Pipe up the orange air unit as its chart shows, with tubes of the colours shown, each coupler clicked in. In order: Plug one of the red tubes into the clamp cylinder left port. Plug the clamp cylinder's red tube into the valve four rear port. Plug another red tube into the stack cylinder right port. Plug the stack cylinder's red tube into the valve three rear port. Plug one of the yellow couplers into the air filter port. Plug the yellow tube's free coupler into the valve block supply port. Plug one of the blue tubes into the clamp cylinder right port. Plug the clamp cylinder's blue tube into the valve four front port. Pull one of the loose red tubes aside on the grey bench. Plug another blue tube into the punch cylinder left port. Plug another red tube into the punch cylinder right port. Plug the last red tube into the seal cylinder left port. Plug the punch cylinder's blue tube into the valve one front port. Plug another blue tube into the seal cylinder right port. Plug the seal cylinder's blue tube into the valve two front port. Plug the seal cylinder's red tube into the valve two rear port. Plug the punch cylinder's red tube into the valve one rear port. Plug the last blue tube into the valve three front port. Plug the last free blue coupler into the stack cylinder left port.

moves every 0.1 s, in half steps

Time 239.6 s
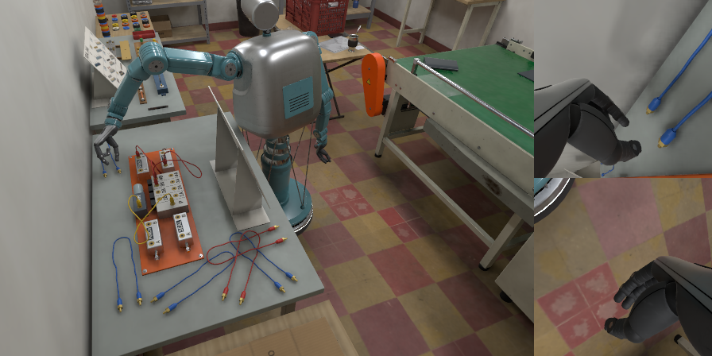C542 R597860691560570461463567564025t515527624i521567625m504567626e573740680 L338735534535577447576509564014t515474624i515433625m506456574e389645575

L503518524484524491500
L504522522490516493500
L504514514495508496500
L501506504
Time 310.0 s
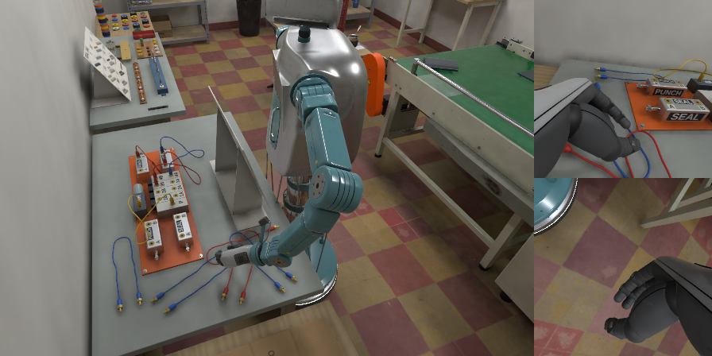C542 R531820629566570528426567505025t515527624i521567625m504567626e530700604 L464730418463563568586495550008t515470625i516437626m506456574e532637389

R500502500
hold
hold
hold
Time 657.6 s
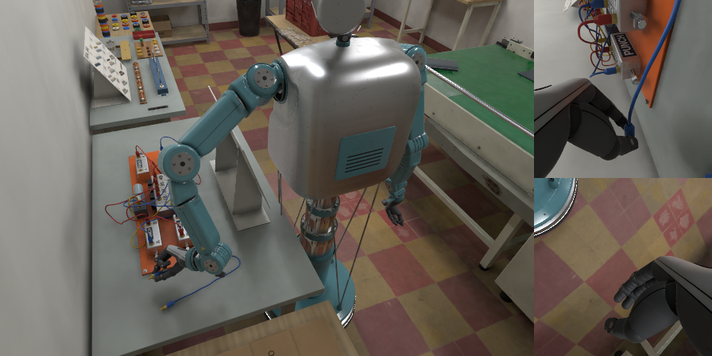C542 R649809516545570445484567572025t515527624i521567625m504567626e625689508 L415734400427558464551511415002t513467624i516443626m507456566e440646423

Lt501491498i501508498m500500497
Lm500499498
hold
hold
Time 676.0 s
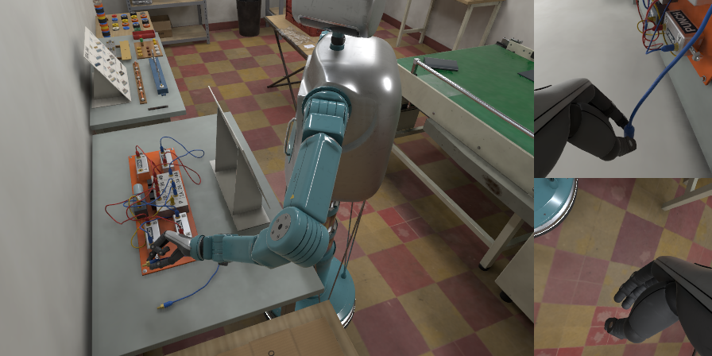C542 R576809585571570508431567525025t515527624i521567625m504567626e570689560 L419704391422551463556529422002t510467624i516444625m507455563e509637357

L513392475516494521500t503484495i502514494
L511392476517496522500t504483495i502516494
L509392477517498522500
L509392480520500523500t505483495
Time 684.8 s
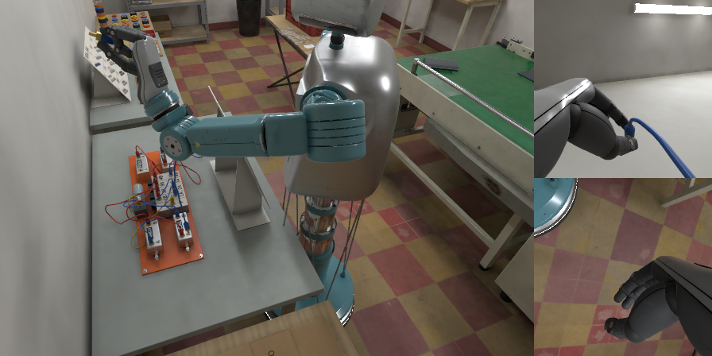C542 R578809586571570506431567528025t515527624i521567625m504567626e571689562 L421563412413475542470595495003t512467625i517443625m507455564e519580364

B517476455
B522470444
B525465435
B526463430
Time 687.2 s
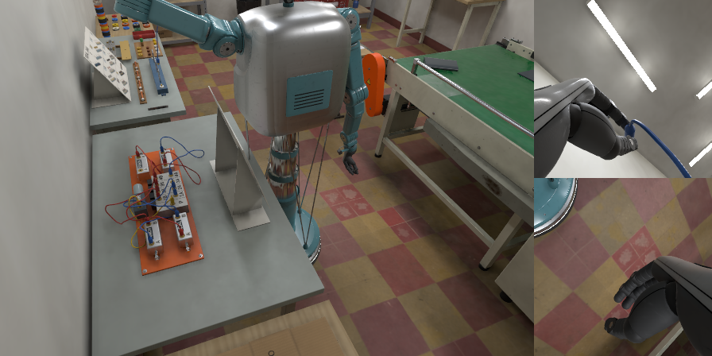C542 R615809604546570446482568572025t515527624i521567625m504567626e591689595 L381563630483475595479595521003t512467625i517443625m507455564e401580520

B514498479
Lt502489497i501507498
Lt502491497
hold
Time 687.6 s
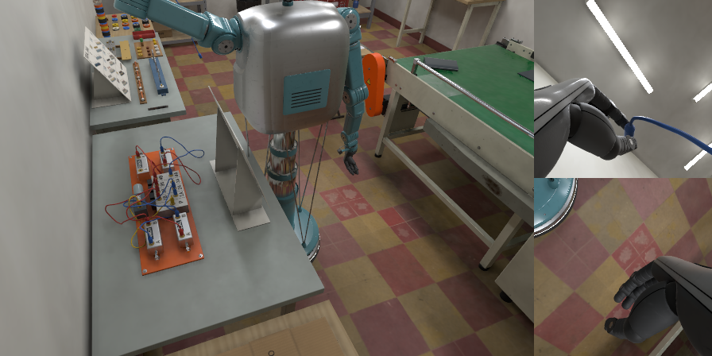C542 R615809603545570445484567572025t515527624i521567625m504567626e591689596 L383563634485475596479595522002t512466624i516443626m507455564e398580528

hold
hold
hold
hold
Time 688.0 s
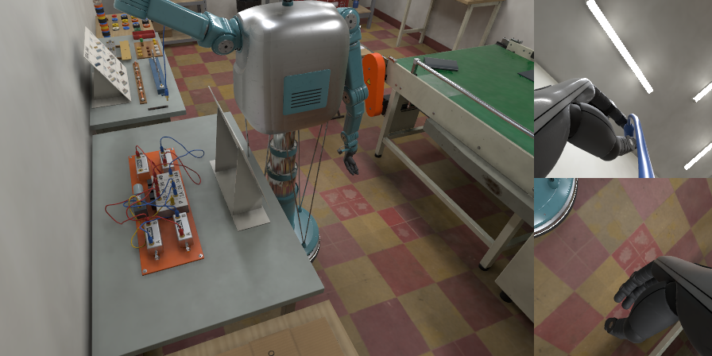C542 R615809603545570445484567572025t515527624i521567625m504567626e591689596 L383563635485475596479595521002t512466624i516443626m507455564e398580528

hold
hold
hold
hold
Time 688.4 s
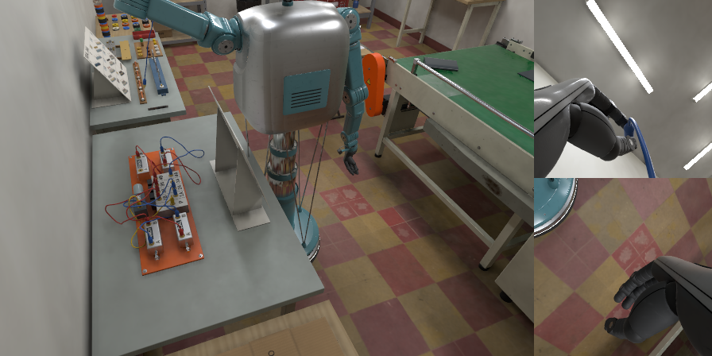C542 R615809604545570445484567572025t515527624i521567625m504567626e591689596 L382563635485475596479595521002t512466624i516443626m507455564e398580528

hold
hold
hold
hold
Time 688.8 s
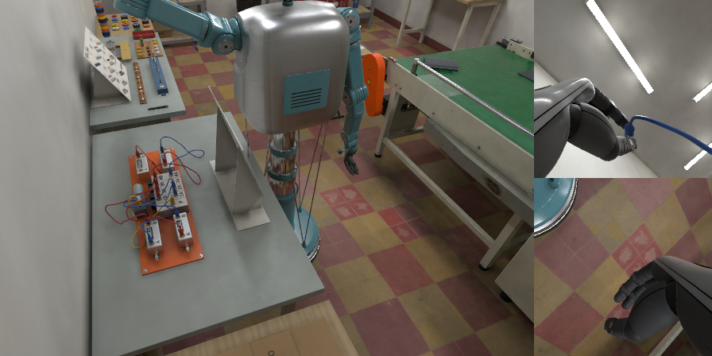C542 R615809604545570445484567572025t515527624i521567625m504567626e591689596 L382563635485475596479595521002t512466624i516443626m507455564e398580528

hold
hold
hold
hold
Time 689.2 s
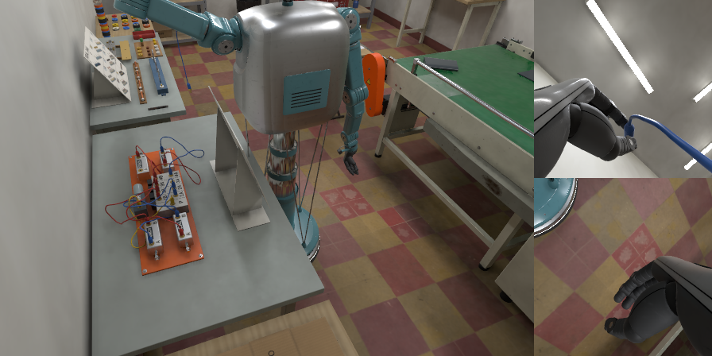C542 R615809604545570445484567572025t515527624i521567625m504567626e591689596 L382563635485475596479595521002t512466624i516443626m507455564e398580528

hold
hold
hold
hold
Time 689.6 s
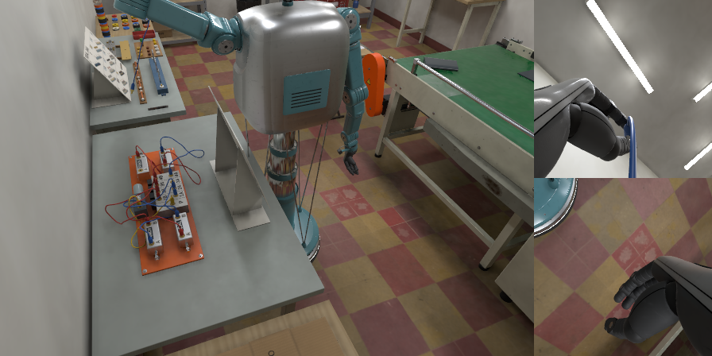C542 R615809604545570445484567572025t515527624i521567625m504567626e591689596 L382563635485475596479595521002t512466624i516443626m507455564e398580528

hold
hold
hold
hold
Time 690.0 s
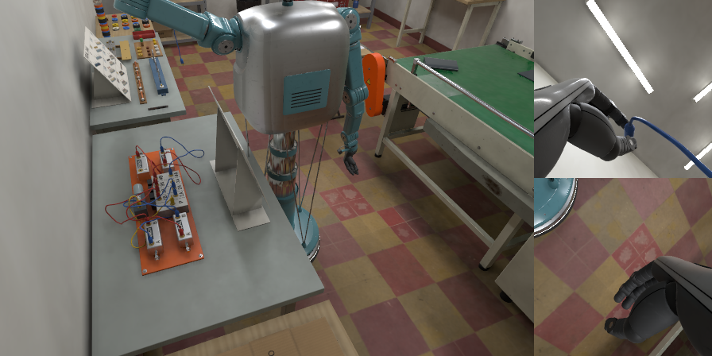C542 R615809604545570445484567572025t515527624i521567625m504567626e591689596 L382563635485475596479595521002t512466624i516443626m507455564e398580528

hold
hold
hold
hold
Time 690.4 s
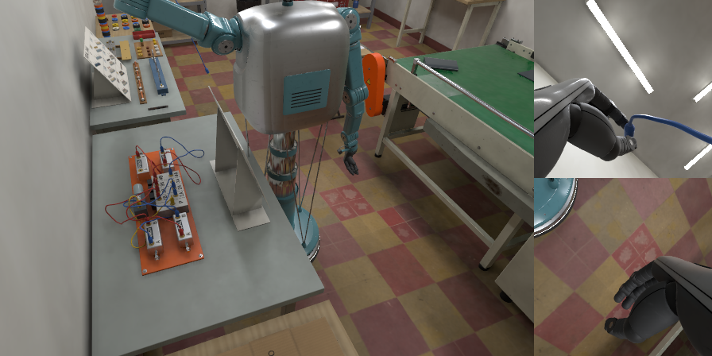C542 R615809604545570445484567572025t515527624i521567625m504567626e591689596 L382563635485475596479595521002t512466624i516443626m507455564e398580528

hold
hold
hold
hold
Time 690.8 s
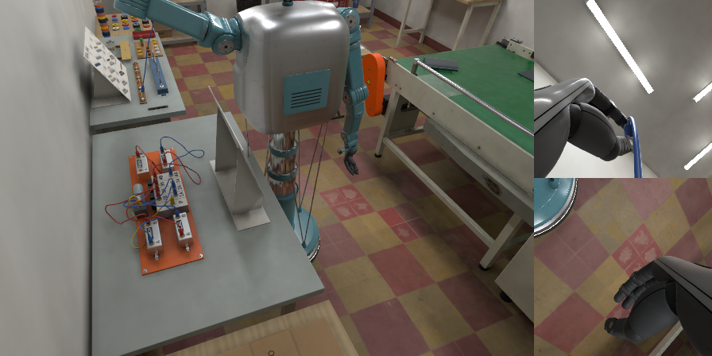C542 R615809604545570445484567572025t515527624i521567625m504567626e591689596 L382563635485475596479595521002t512466624i516443626m507455564e398580528

hold
hold
hold
hold
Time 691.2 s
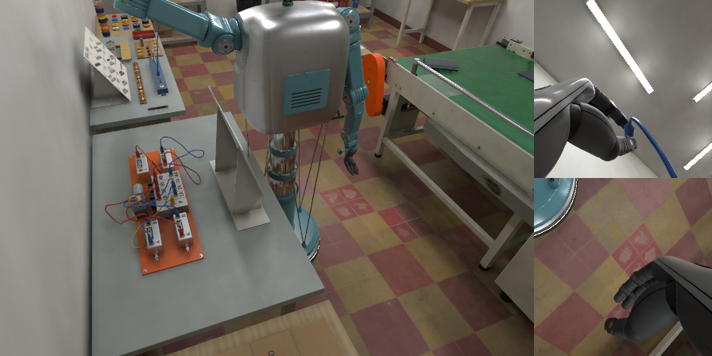C542 R615809604545570445484567572025t515527624i521567625m504567626e591689596 L382563635485475596479595521002t512466624i516443626m507455564e398580528

hold
hold
hold
hold
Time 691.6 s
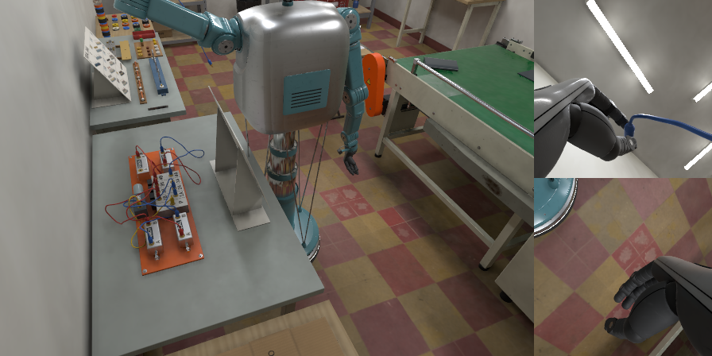C542 R615809604545570445484567572025t515527624i521567625m504567626e591689596 L382563635485475596479595521002t512466624i516443626m507455564e398580528

hold
hold
hold
hold
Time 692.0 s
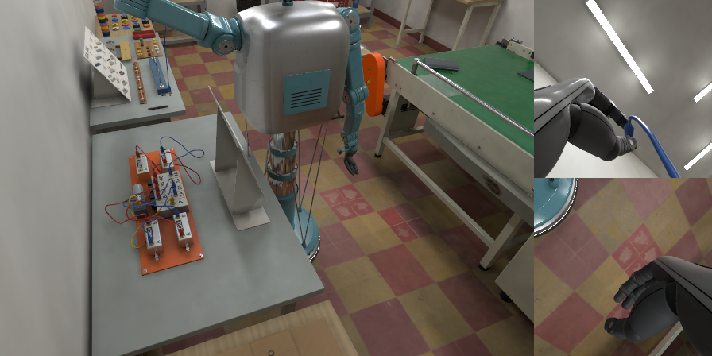C542 R615809604545570445484567572025t515527624i521567625m504567626e591689596 L382563635485475596479595521002t512466624i516443626m507455564e398580528

hold
hold
hold
hold
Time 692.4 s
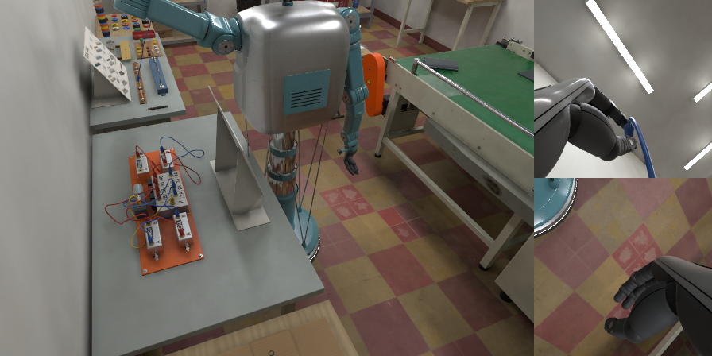C542 R615809604545570445484567572025t515527624i521567625m504567626e591689596 L382563635485475596479595521002t512466624i516443626m507455564e398580528

hold
hold
hold
hold
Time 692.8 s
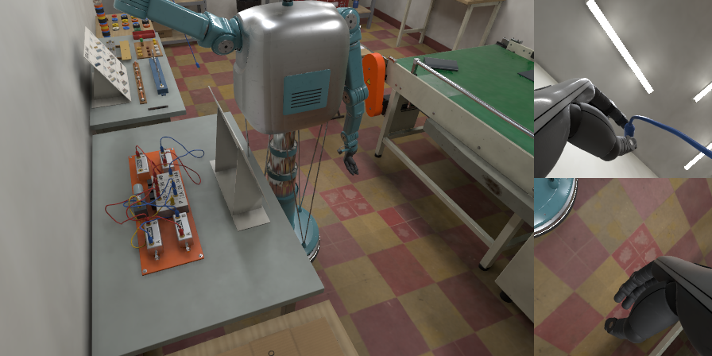C542 R615809604545570445484567572025t515527624i521567625m504567626e591689596 L382563635485475596479595521002t512466624i516443626m507455564e398580528

hold
hold
hold
hold
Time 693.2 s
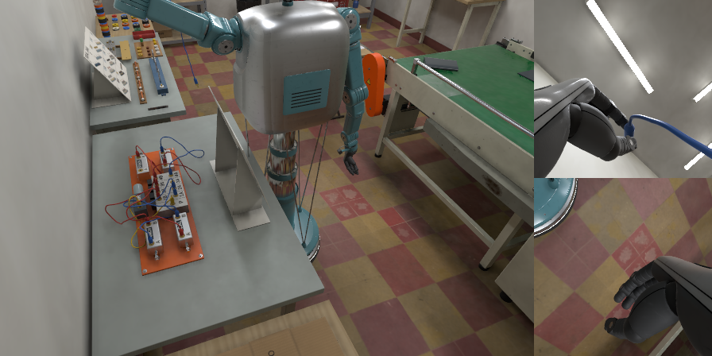C542 R615809604545570445484567572025t515527624i521567625m504567626e591689596 L382563635485475596479595521002t512466624i516443626m507455564e398580528

hold
hold
hold
hold
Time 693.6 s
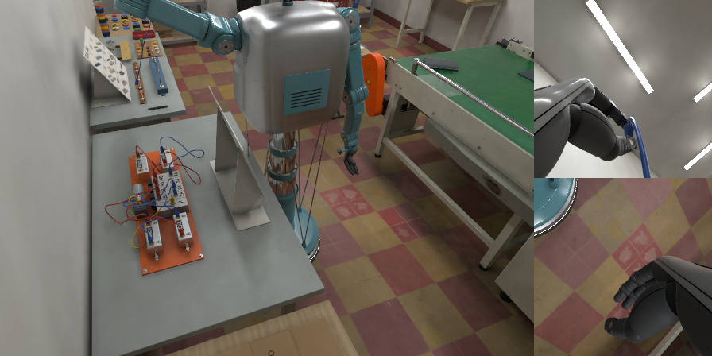C542 R615809604545570445484567572025t515527624i521567625m504567626e591689596 L382563635485475596479595521002t512466624i516443626m507455564e398580528

hold
Lt503492498
hold
hold
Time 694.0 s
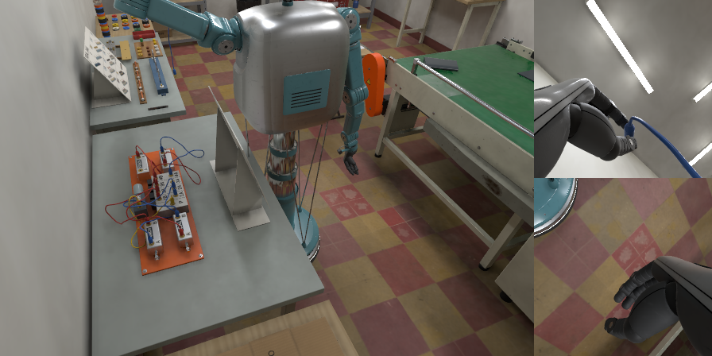C542 R615809604545570445484567572025t515527624i521567625m504567626e591689596 L382563635485475596479595521002t512466624i516443626m507455564e398580528

hold
hold
hold
hold
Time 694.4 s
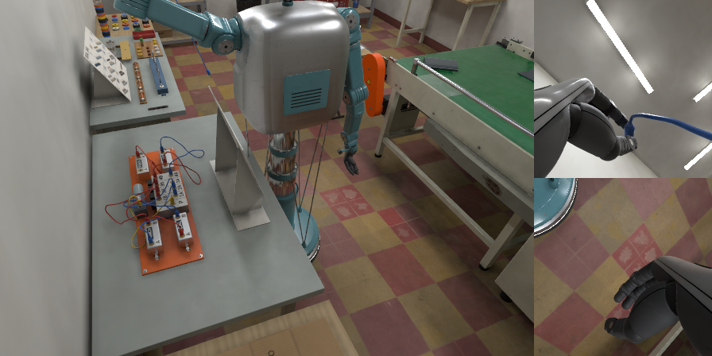C542 R615809604545570445484567572025t515527624i521567625m504567626e591689596 L382563635485475596479595521002t512466624i516443626m507455564e398580528

hold
hold
hold
hold
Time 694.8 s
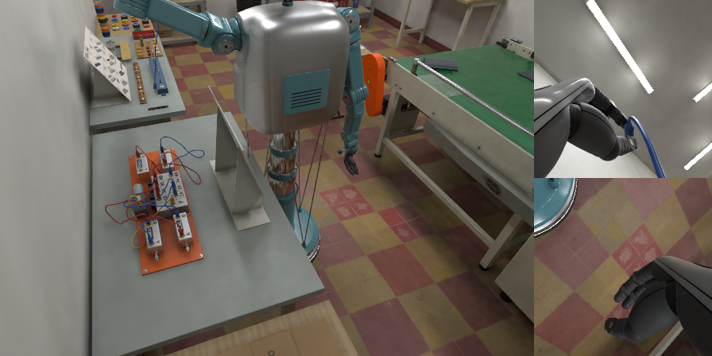C542 R615809604545570445484567572025t515527624i521567625m504567626e591689596 L382563635485475596479595521002t512466624i516443626m507455564e398580528

hold
hold
hold
hold
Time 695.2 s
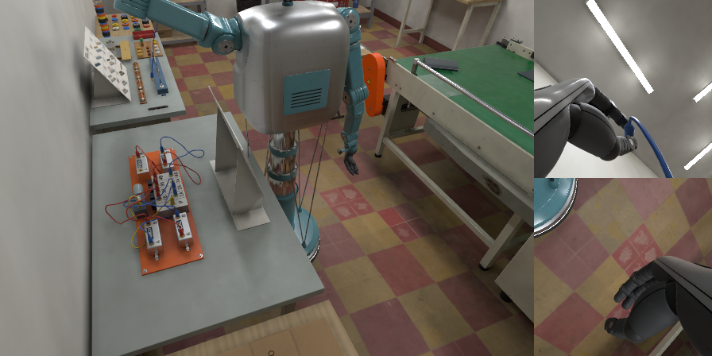C542 R615809604545570445484567572025t515527624i521567625m504567626e591689596 L382563635485475596479595521002t512466624i516443626m507455564e398580528

hold
hold
hold
hold
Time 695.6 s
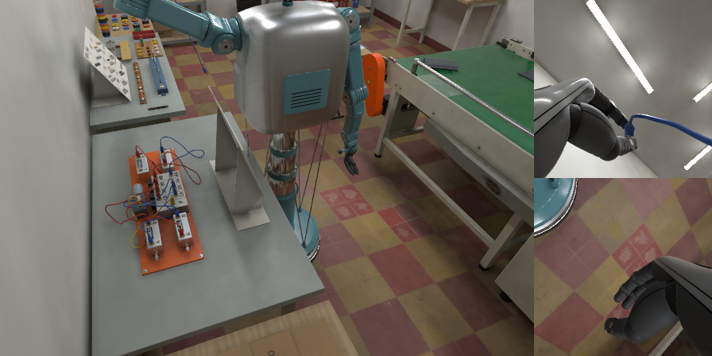C542 R615809604545570445484567572025t515527624i521567625m504567626e591689596 L382563635485475596479595521002t512466624i516443626m507455564e398580528

hold
hold
hold
hold
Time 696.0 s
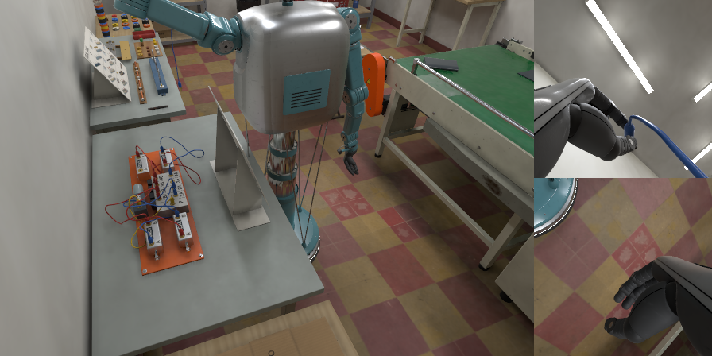C542 R615809604545570445484567572025t515527624i521567625m504567626e591689596 L382563635485475596479595521002t512466624i516443626m507455564e398580528

hold
hold
hold
hold
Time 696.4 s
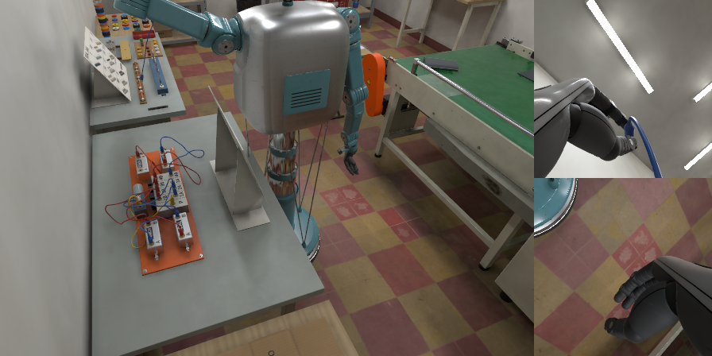C542 R615809604545570445484567572025t515527624i521567625m504567626e591689596 L382563635485475596479595521002t512466624i516443626m507455564e398580528

hold
hold
hold
hold
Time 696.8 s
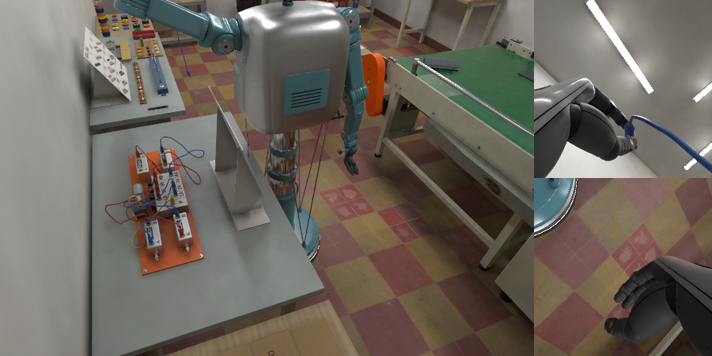C542 R615809604545570445484567572025t515527624i521567625m504567626e591689596 L382563635485475596479595521002t512466624i516443626m507455564e398580528

hold
hold
hold
hold
